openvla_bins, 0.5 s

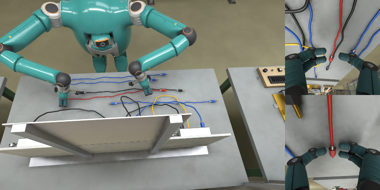R -477 28 999, -36 44 82, 7 89 -44, 27, tips 0 -22 130, 12 22 130, -12 22 131. L 38 -42 991, 30 37 88, -17 -89 43, 27, tips 0 23 129, 12 -22 130, -12 -21 130. Base. Camera 931, 3 -44 -90

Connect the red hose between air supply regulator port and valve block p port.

128 129 129 128 128 128 35 128 132 128 128 124 128 128 124 128 128 128 128 128 128 128 55 128 128 128 128 128 128 128 128 128 128 128 128
